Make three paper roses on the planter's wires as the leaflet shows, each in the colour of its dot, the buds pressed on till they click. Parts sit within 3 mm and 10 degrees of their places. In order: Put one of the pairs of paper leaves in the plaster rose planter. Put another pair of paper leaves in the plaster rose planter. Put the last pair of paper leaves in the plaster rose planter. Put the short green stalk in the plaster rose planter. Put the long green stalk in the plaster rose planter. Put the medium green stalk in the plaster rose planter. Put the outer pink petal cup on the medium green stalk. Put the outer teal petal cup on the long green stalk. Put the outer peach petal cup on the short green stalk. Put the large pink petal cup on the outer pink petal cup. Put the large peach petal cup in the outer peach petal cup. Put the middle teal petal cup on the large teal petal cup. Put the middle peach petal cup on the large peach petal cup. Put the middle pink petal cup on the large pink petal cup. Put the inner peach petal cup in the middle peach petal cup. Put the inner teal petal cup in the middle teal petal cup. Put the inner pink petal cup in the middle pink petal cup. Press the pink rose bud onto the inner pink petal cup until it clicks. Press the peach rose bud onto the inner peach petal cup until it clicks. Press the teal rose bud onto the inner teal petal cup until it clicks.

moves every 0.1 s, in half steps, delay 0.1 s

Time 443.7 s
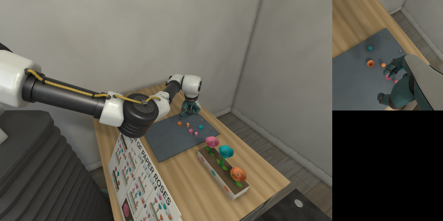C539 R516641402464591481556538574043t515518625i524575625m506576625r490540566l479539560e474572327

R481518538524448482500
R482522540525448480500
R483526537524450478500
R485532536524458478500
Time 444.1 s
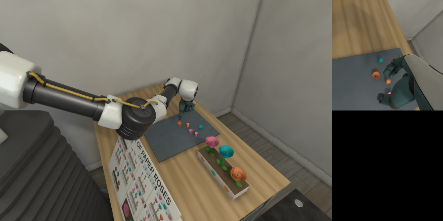C539 R513645411482597487527518595043t515518625i524575625m506576625r490540566l479539560e471576329

R487542532521464477500
R490542521515474483500
R493536511508486490500
R498526504
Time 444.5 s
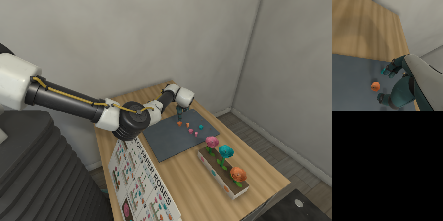C539 R511654418498600499502501600043t515518625i524575625m506576625r490540566l479539560e466582333

R497518499
R496508498
hold
hold
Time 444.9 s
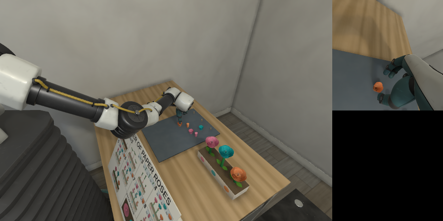C539 R511659419500600500500500600043t515518625i524575625m506576625r490540566l479539560e464584337

hold
hold
R500496500
hold
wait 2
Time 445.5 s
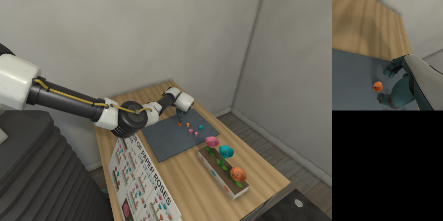C539 R512659419500600500501500600043t515518625i524575625m506576625r490540566l479539560e464584337

R498506497t500505500i500496500m500495500
R498518497
R496530498t500503500i499500500m500501500
R496532500t501505499i499499500m500499500r500500498l500500499
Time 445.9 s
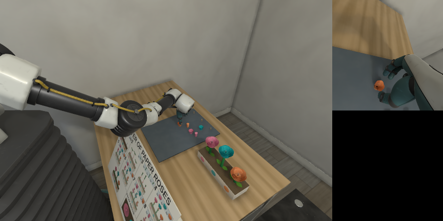C539 R512662418500600500500500600035t515522625i524572625m506572625r490540566l479539560e463585339

R496524500t500501500i500499500r500500499l500500499
R494512499r500500501l501500500
R496502498t500498500r500500501l500500501
R496498498
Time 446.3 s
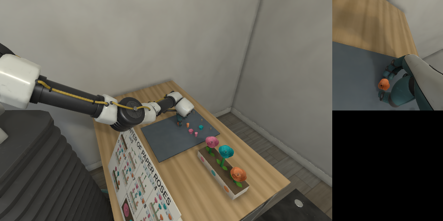C539 R512668419500600500500500600033t515524625i524571625m506571625r490540566l479539559e461585345

hold
hold
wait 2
Rt500505500i500495500m500496500
hold
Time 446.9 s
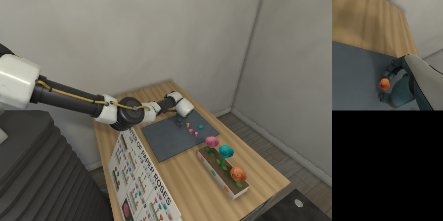C539 R512668419500600500500500600034t515523624i524571625m506571625r490540566l478539560e460585345

Ri500495500m500496500
Rt500501500i500499500m500499500
Rt500503500i500499500m500499500r500500498l501500498
Rt500501500i500499500r500500499l500500499
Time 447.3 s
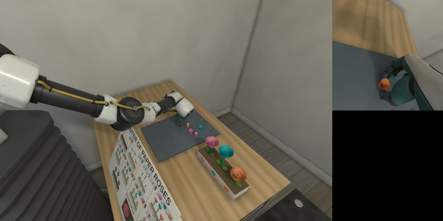C539 R512668419500600500500500600024t515527624i524566625m506567625r490540566l478539560e460585345

Rt500503500i500498500m500498500r500500498l500500498
Rt500501500i500499500m500499500r500500501l500500501
Rt500503500i500498500m500499500r500500499l501500499
Rt500504499r500501498
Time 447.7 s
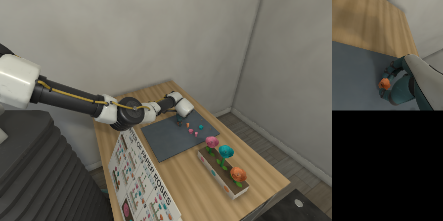C539 R512668419500600500500500600021t515529624i524565625m506566625r490540565l479539559e460585345

Rm500498499l500501498
Rt500502500m500498500
Rt500501500
Rm500499500
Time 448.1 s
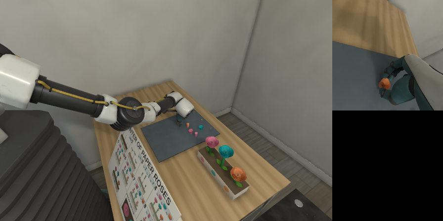C539 R512668419500600500500500600020t515530624i524564626m506565625r490541563l479540557e460585345

Rr500500501
R496488498t500501500l500499501
R496478498
R498462497
R498440497r500499501
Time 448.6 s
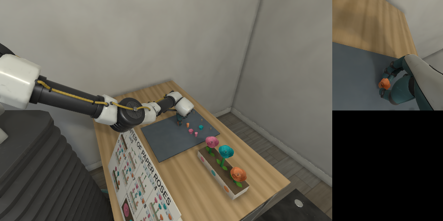C539 R512666419500600500500500600021t515529625i524564626m506565625r490541564l478539558e461585343

R498418497l501500501
R496398498
R497390499
R497390499
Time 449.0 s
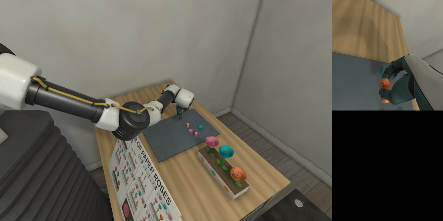C539 R512651418500600500501500600021t515529625i524564626m506565625r490540565l479539558e468581332

R497394499
R496410500
R496426500
R497446499
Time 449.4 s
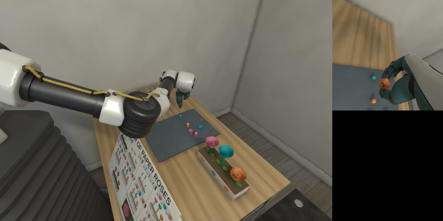C539 R512630418500600500501500600021t515529625i524564626m506565625r490540565l479539559e477566324

R497464499
R497478499
R497486499500498500500
hold
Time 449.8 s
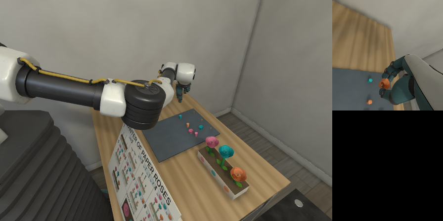C539 R512622418500600500500500600021t515529625i524564626m506565625r490540565l479539559e481558322

hold
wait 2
B500500499
B499499489
B497498472
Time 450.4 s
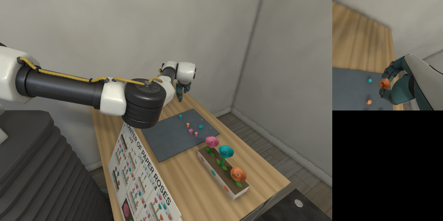C539 R512622418500600500500500600021t515529625i524564626m506565625r490540565l479539559e481557322

B494497455
B493496443
B493495441
B493496445
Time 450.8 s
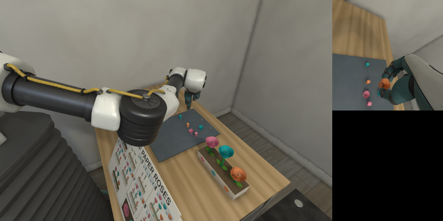C539 R523622398500600500511500599021t515529625i524564626m506565625r490540565l479539559e481557306

B495497458
B497498475
B499499487
B498499483
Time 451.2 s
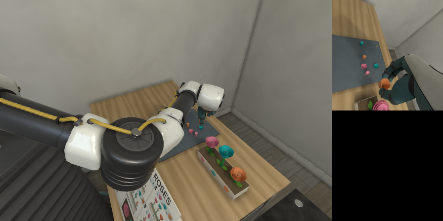C539 R533622372500600500524500597021t515529625i524564626m506565625r490540565l479539559e479557287

B497497466
B496495449
B495494441
B494494441
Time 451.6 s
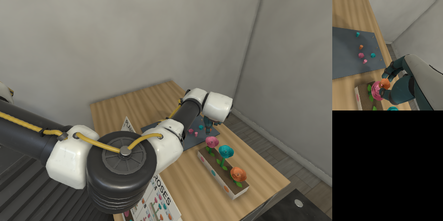C539 R538622356500600499533501594021t515529625i524564626m506565625r490540565l479539559e477557275

B495495448
B496496463
B498498482
hold
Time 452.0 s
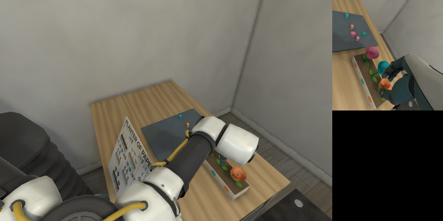C539 R543622324500600500547500588021t515529625i524564626m506565625r490540565l479539559e471557255

hold
hold
hold
hold
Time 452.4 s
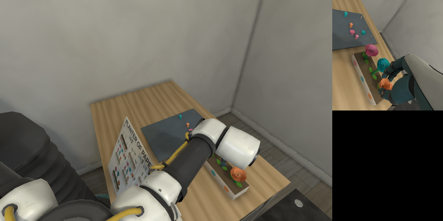C539 R543622324500600500548500588021t515529625i524564626m506565625r490540565l479539559e470557254

hold
hold
hold
R506496501500504500500
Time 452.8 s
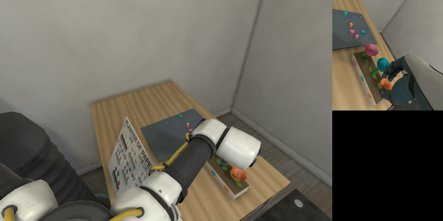C539 R543622323500600500548500588021t515529625i524564626m506565625r490540565l479539559e470557254

R518496503500510500500
R537498503500518500500
R554502504499526498500
R564510504499530498500
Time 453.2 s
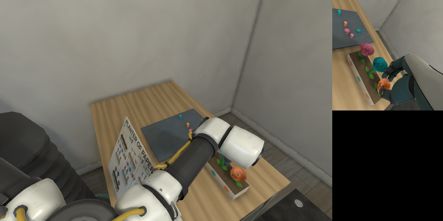C539 R548622323500600500554500584021t515529625i524564626m506565625r490540565l479539559e470563258

R564518507500530500500
R545524507500522500500
R522526505499512498500
R506520498
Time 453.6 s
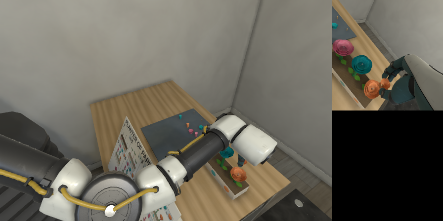C539 R560626325499600501569500572021t515529625i524564626m506565625r490540565l479539559e471573276

R499512498
hold
R497498499
R497496499
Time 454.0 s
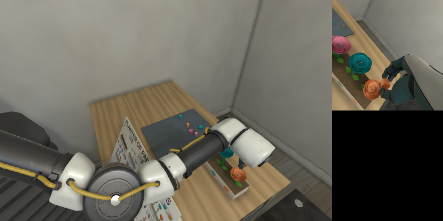C539 R562630325500600500570500571021t515529625i524564626m506565625r490540565l479539559e470575279

hold
R496498500
R494504499
R493516500
R492534498
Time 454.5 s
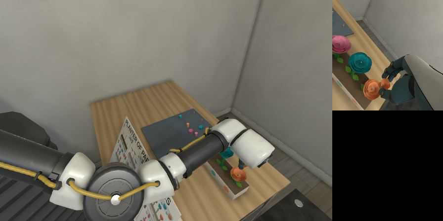C539 R562630325500600500570500571021t515529625i524564626m506565625r490540565l479539559e470575279

R493544500
R494542499
R496530500
R497516499
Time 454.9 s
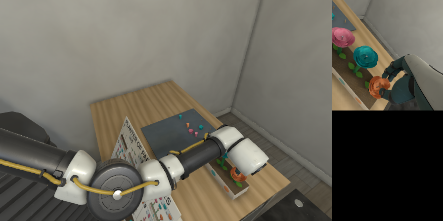C539 R561639324500600500570500571021t515529625i524564626m506565625r490540565l479539559e469577283

R498506501
R497502499
R497500499
R497500499
